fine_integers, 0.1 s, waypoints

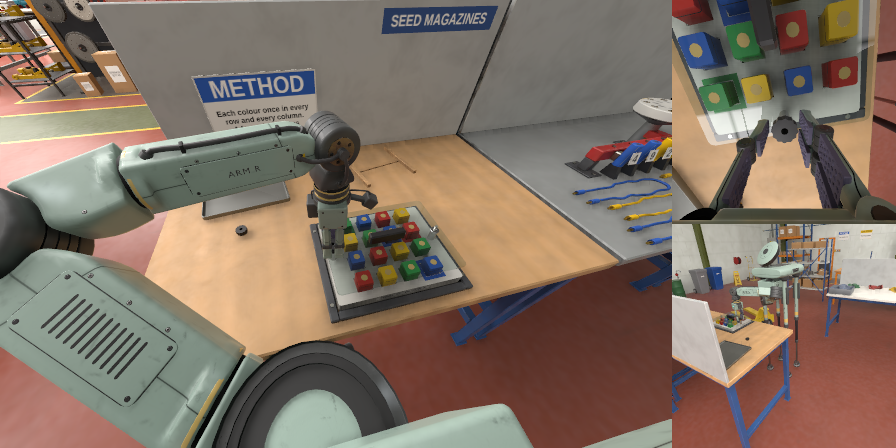R 544 -75 89, 0 0 -100, -99 16 0, 38. Base. Camera 234 -16 498, 66 -14 -74, -21 -98 0
54359,-7547,8920,20359,-23868,-24,3785,0,0,0

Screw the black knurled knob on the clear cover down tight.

54319,-7535,8896,21499,-22837,-19,3853,44,-9,0
